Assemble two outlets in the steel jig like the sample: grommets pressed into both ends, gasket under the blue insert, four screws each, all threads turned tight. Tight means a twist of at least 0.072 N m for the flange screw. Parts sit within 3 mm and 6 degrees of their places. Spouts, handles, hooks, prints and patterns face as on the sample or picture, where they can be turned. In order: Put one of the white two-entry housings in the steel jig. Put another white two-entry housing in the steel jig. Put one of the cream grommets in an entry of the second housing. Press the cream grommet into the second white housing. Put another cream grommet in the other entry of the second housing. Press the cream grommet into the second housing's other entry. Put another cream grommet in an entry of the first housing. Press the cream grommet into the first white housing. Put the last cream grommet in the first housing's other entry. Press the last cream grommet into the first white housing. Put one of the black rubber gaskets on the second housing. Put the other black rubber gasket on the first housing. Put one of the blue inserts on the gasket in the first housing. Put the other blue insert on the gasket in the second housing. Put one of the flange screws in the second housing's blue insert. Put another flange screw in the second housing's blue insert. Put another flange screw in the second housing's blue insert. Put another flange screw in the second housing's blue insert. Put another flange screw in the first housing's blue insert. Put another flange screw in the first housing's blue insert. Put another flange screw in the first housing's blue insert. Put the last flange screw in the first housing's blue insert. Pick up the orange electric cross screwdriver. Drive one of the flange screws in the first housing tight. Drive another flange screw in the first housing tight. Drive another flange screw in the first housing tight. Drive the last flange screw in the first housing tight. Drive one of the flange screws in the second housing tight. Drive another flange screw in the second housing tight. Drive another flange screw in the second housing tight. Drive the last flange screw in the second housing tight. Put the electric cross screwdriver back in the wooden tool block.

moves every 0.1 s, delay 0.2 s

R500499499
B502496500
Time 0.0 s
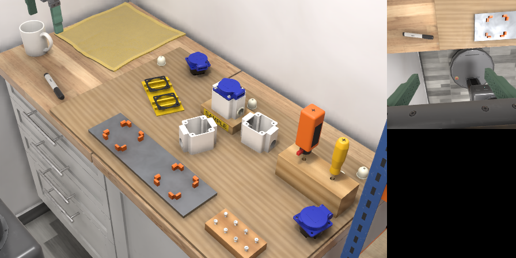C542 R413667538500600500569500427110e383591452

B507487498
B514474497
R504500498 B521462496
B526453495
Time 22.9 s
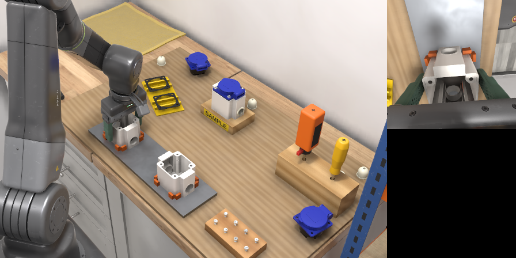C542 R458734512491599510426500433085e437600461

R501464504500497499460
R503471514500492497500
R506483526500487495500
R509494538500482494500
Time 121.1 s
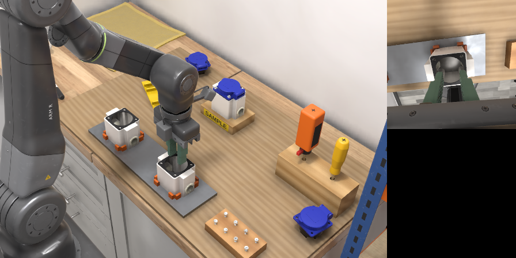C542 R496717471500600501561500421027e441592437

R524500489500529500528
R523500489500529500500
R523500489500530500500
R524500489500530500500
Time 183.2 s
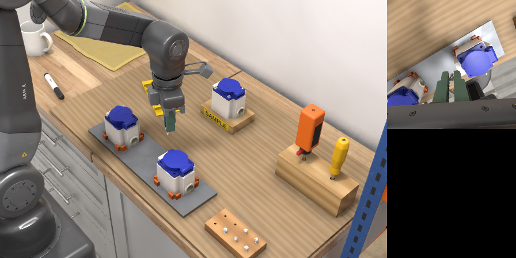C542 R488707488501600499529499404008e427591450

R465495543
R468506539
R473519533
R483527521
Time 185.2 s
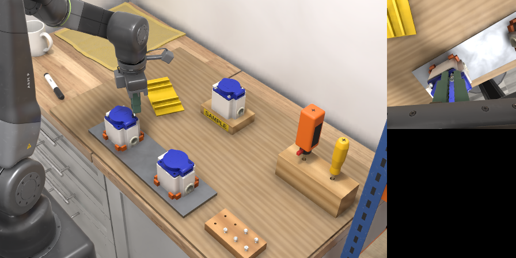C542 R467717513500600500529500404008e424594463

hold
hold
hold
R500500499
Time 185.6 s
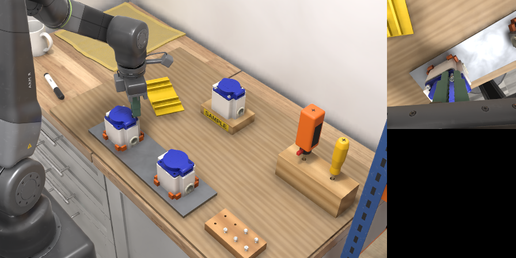C542 R467719513500600500529500404008e424594464

R500501498
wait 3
R499503499
R499506499
hold
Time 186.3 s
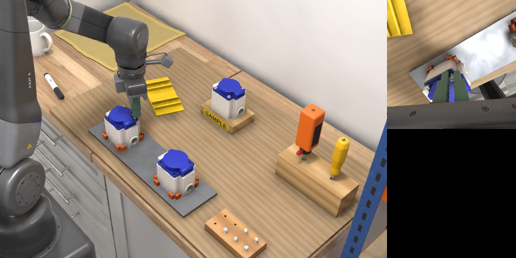C542 R467719512500600500529500404008e424594464

hold
R499506499
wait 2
R500504499
R500502499
hold
R499501500
R499501499
hold
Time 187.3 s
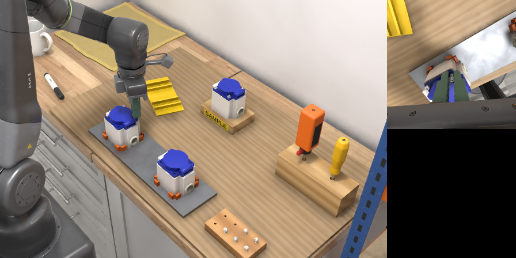C542 R467719512500600500529500404008e424594464

R499501498
hold
R500501498
hold
R500501499
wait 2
R499502499
R499503499
R499505499
R499506499
hold
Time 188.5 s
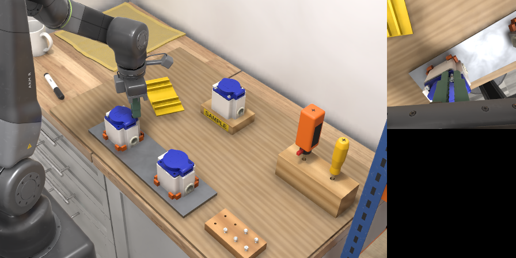C542 R467719512501600500529500404008e424594464

hold
R500504499
R501502500
R500502500
R499502500
R498501499500500500500
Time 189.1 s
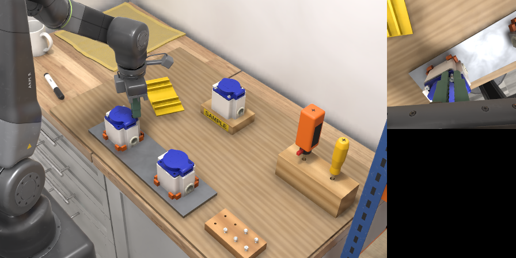C542 R467719512500600500529500404008e425594464

hold
R499502498
R499502497
R500502497
R501502498
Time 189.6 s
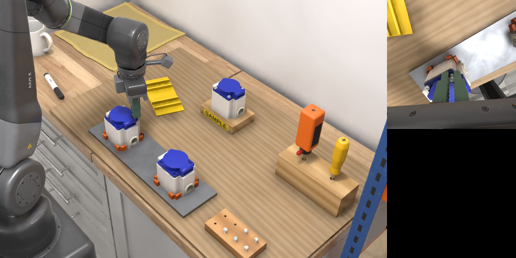C542 R467719512500600500529500404008e424594464

R501502499
R500502500
hold
R499502499
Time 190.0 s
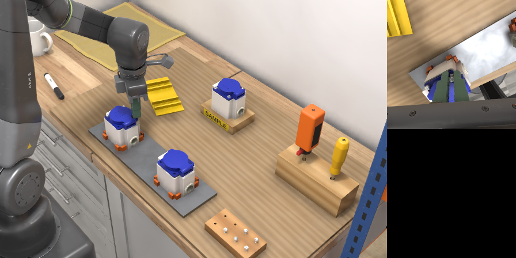C542 R467719512500600500529500404008e425594464

R499503499
R499505499
hold
R499506499
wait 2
R499501499
R499497499
R499493499
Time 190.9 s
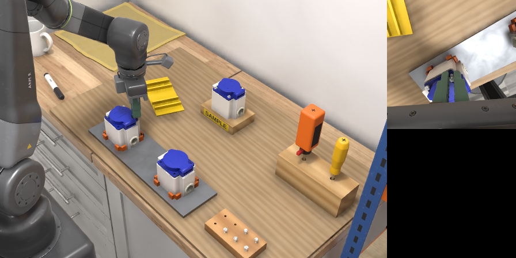C542 R467719512500600500529500404008e425594464

R500490499
R500493499
hold
hold
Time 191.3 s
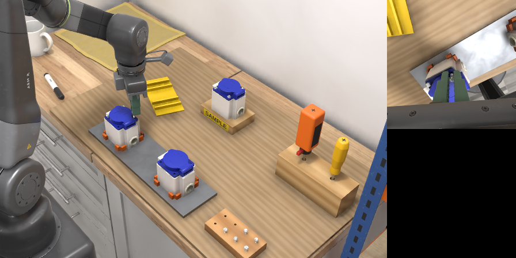C542 R467717512500600500529500404008e424594462

R500502500
R500505500
R500506500
R500505499
hold
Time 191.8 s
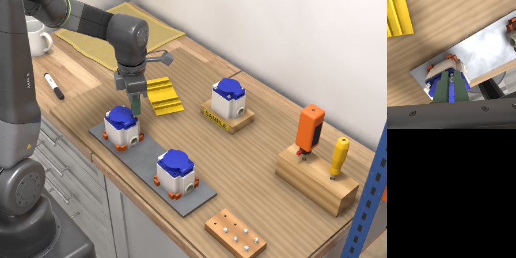C542 R467717512500600500529500404008e424594463

hold
hold
R500503500
R500507500
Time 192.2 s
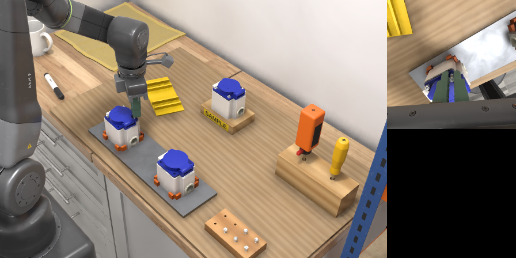C542 R467719512500600500529500404008e424594464

hold
R499506499
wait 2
R500504500
R500502500
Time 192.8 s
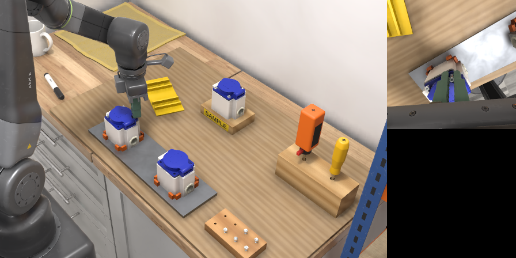C542 R467719512500600500529500404008e425594464

hold
R499502500
hold
R498502499
R499502499
R499502498
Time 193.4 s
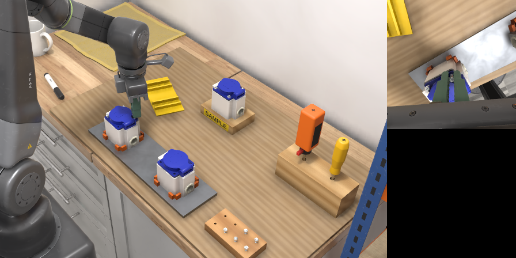C542 R467719512500600500529500404008e425594464

R500502498
R500502499
hold
R500502500
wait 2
R499504499
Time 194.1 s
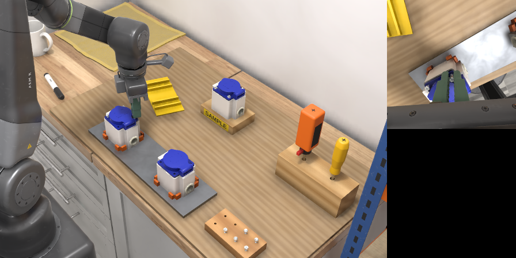C542 R467719512500600500529500404008e425594464

R499505499
R499506499
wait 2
R500504500
R501502500
R500502501
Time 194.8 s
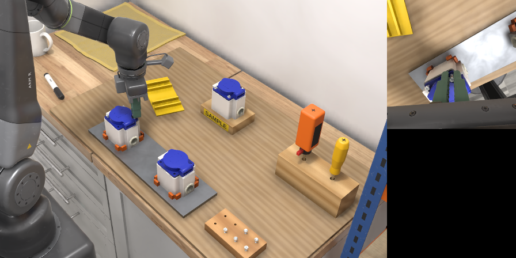C542 R467719512500600500529500404008e425594464

R499502500
R498502500
R498502498
hold
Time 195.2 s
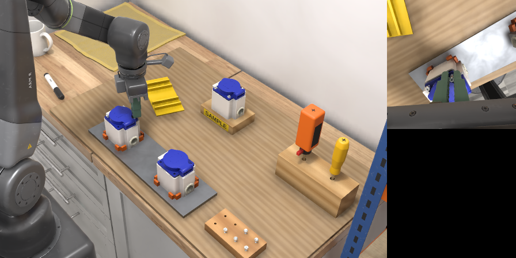C542 R467719513500600500529500404008e425594465

R499502497
R500502498
R501502498
R501502499
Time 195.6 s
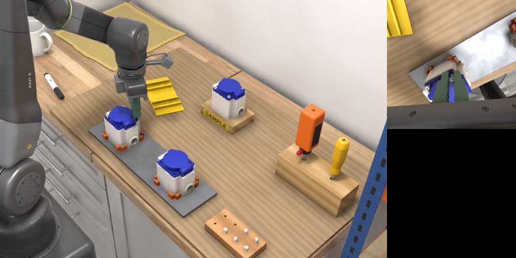C542 R467719512500600500529500404008e424594464

R501502500
R500502500
R499502499500500500500
R499504499
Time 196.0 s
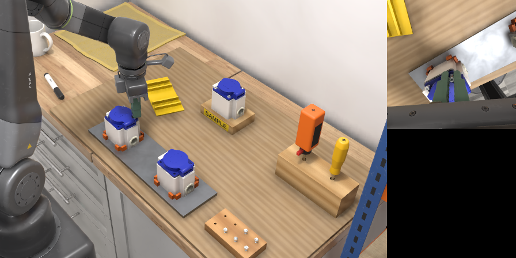C542 R467719512500600500529500404008e425594464

R499505499
R500506499
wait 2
R499501499
R499497499
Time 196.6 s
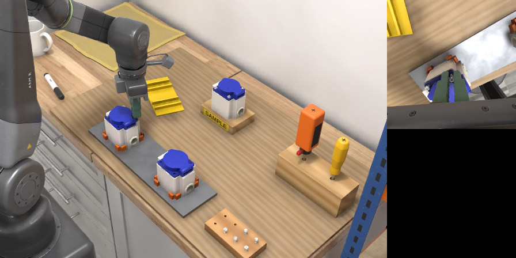C542 R467719512500600500529500404008e425594465

R500493499
R500490499
hold
hold
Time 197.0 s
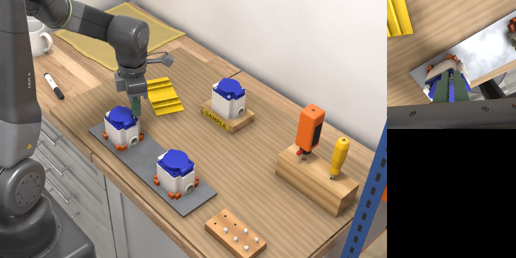C542 R467718512500600500529500404008e424594463

R500500500
hold
hold
R499502499
R498504500
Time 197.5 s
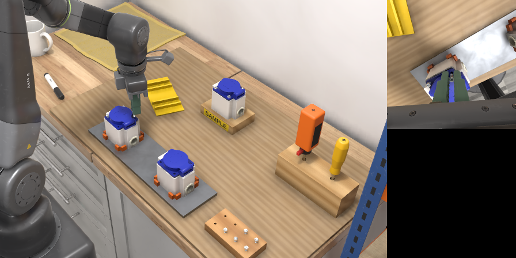C542 R467717512500600500529500404008e424593462

R499505500
R499504499
R500503499
hold
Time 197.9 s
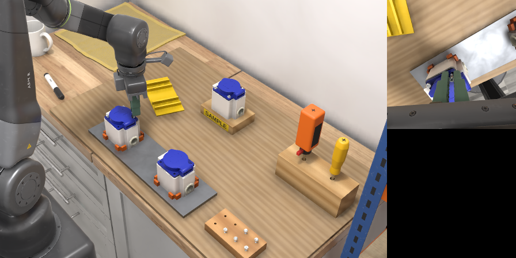C542 R467718513500600500529500404008e424594463

hold
R500497499
R500493499
hold
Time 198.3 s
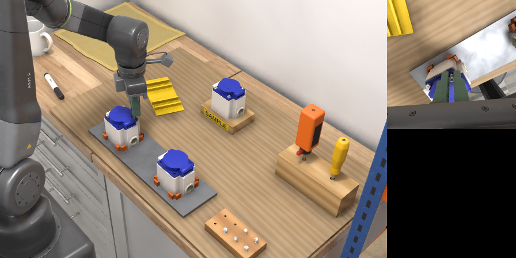C542 R467718512500600500529500404008e424594464

hold
hold
R500501500
R501504500
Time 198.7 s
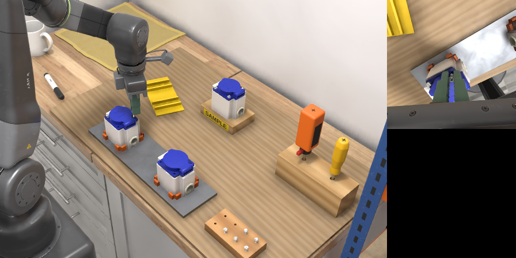C542 R467717512500600500529500404008e424593462

R501505499
R500504499
R499502499
hold
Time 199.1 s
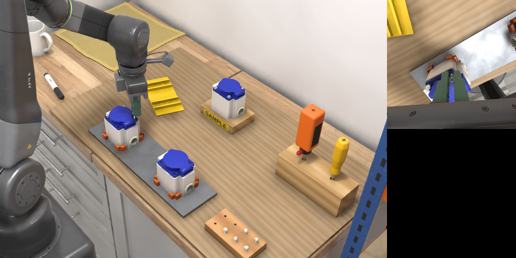C542 R467718512500600500529500404008e424594464

hold
hold
R500504500
R500507500
R500505499
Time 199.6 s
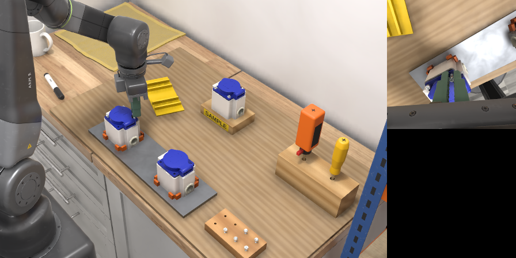C542 R467719512500600500529500404008e424594464

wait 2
R500504500
R501502500
R500502500
hold
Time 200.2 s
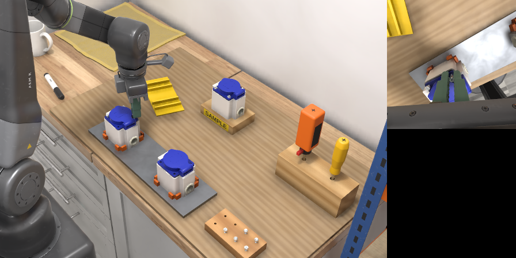C542 R467719513500600500529500404008e425594465

R499501499
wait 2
R499502498
R500502498
hold
R500502499
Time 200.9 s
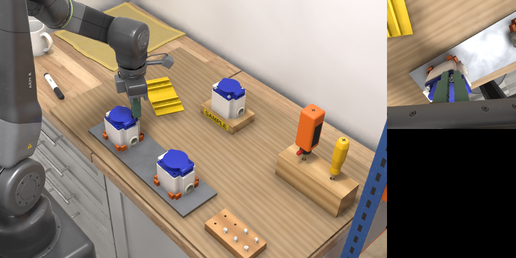C542 R467719513500600500529500404008e425594464

R500502500
hold
R500502499
R499503499
R499505499
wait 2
R500504499
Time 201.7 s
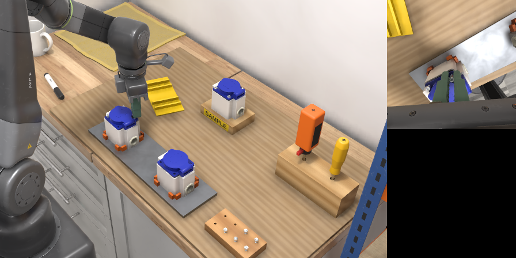C542 R467719513500600500529500404008e425594465

R501502500
R500502500
R499501500
R498501499
hold
R498502498
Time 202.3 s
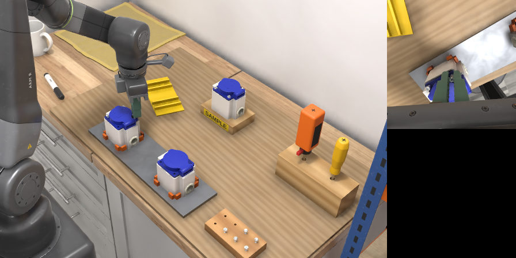C542 R467719513500600500529500404008e425594465

R499502497
R500502497
R501502498
R501502499
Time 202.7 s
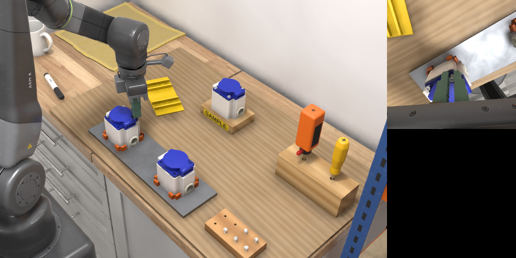C542 R467719513500600500529500404008e425594464

R500501500
hold
R499500499
R499502499
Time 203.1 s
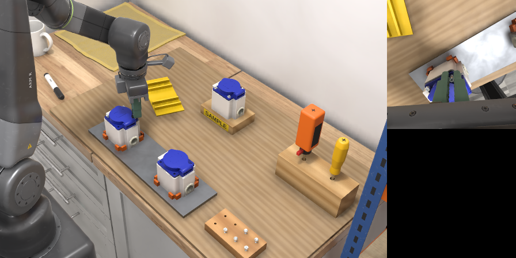C542 R468720513500600500529500404008e425594465

R499503499
R499503499
hold
hold
